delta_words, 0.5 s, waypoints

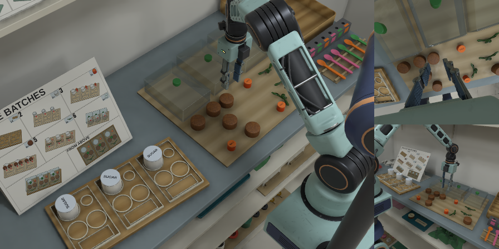R 147 1133 1082, 0 100 -1, 75 1 66, 42. Base. Camera 1251, 0 79 62, 100 0 0

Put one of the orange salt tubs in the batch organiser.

R right 69 down 40 away 72 tipaway 1 ccw 1
